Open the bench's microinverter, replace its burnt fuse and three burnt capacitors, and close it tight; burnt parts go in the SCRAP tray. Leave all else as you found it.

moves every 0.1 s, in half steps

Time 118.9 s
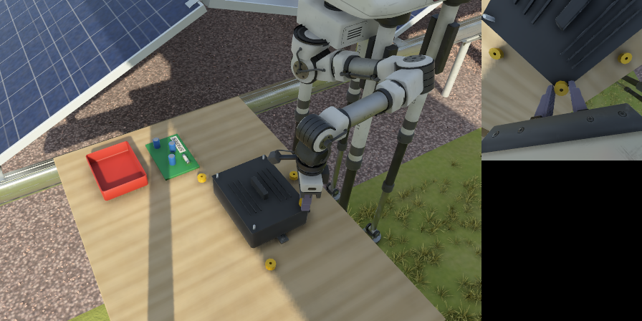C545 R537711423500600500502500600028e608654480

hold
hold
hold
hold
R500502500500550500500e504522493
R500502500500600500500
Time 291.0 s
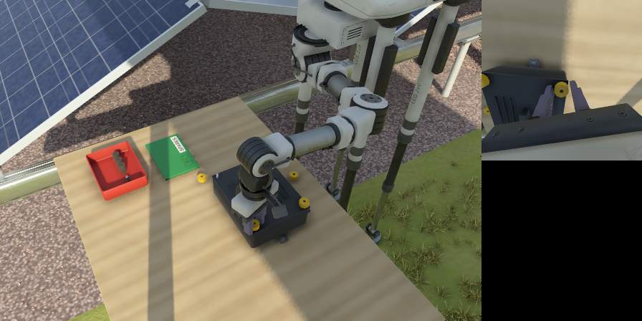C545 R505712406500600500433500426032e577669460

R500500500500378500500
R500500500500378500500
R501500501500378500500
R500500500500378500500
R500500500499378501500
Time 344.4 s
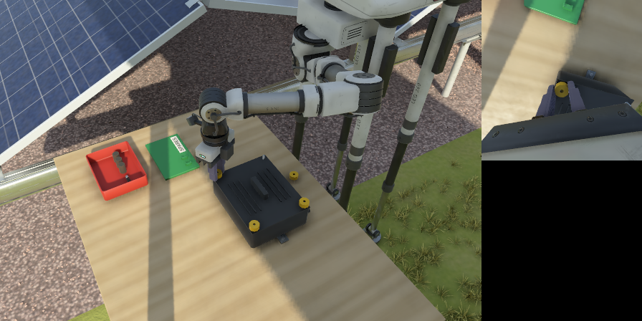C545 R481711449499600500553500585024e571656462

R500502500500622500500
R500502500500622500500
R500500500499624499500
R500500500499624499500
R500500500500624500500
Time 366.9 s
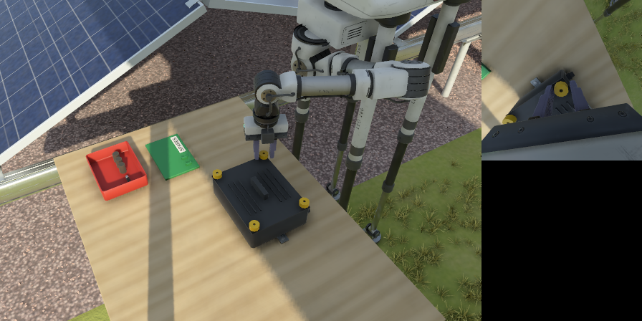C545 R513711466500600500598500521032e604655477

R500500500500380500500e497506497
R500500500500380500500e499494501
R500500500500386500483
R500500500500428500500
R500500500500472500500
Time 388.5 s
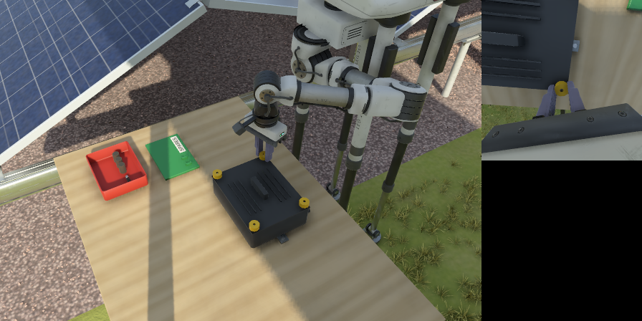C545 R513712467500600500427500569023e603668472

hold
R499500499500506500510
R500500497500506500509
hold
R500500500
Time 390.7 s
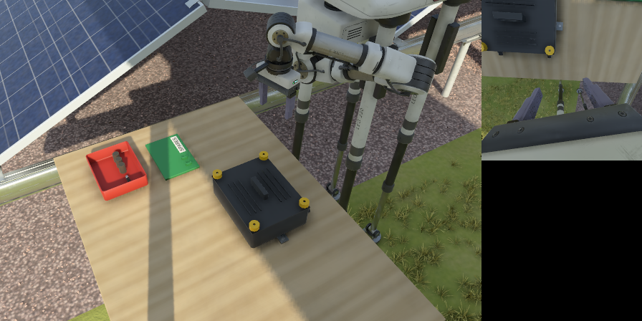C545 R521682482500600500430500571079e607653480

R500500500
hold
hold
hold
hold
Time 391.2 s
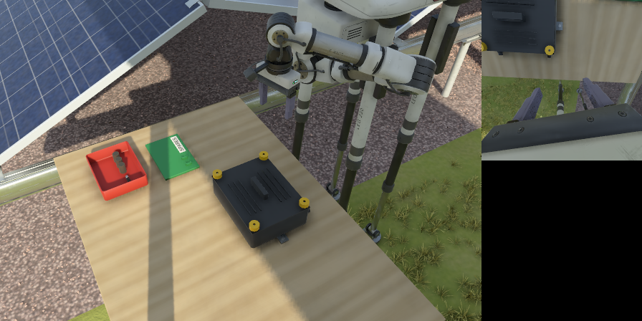C545 R521682482500600500430500571079e607653480

hold
hold
hold
hold
hold
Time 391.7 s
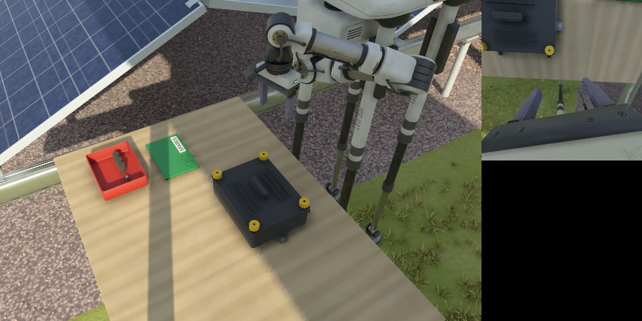C545 R521682482500600500430500571079e607653480

done
